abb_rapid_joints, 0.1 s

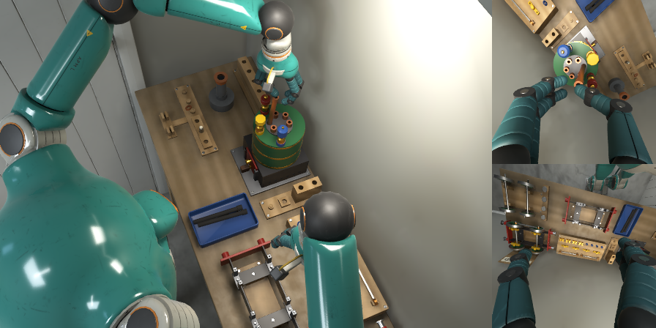R joints 125 98 -74 120 128 -109 -34, 294 -303 404, 1 -1 -100, 0 100 -1, 126, tips 0 -75 146, 12 74 147, -12 74 147. L joints 139 40 -120 74 -42 72 165, 537 66 324, 9 -5 -99, -53 85 -9, 10, tips 0 9 141, 12 -18 147, -12 -18 147. Torso joints 473. Base. Camera 30 -445 1277, 31 38 -87, 80 -61 2
T_ROB_R: MoveAbsJ [125.4,98.1,-73.5,120.5,128.2,-108.7,-34.0], vmax, fine, tool0;
T_ROB_R: g_MoveTo 126.1;
T_ROB_R: Set_thumb [0.0,-74.9,145.6];
T_ROB_R: Set_index [11.5,73.7,146.7];
T_ROB_R: Set_middle [-11.5,73.7,146.7];
T_ROB_L: MoveAbsJ [139.1,40.4,-120.2,74.1,-41.7,71.6,165.0], vmax, fine, tool0;
T_ROB_L: g_MoveTo 9.9;
T_ROB_L: Set_thumb [0.0,9.3,141.0];
T_ROB_L: Set_index [11.5,-17.7,146.6];
T_ROB_L: Set_middle [-11.5,-17.8,146.8];
Set_torso [473.2];
Set_base [0.0,0.0,0.0];

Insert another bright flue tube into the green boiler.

T_ROB_R: MoveAbsJ [125.7,98.1,-73.3,120.3,128.3,-109.0,-33.9], vmax, fine, tool0;
T_ROB_R: Set_index [11.5,73.6,146.8];
T_ROB_R: Set_middle [-11.5,73.6,146.8];
T_ROB_L: MoveAbsJ [138.2,40.5,-120.7,75.7,-42.3,69.8,165.6], vmax, fine, tool0;
T_ROB_L: g_MoveTo 26.2;
T_ROB_L: Set_thumb [0.0,26.5,148.6];
T_ROB_L: Set_index [11.5,-17.3,146.5];
T_ROB_L: Set_middle [-11.5,-17.7,146.8];
Set_torso [472.2];
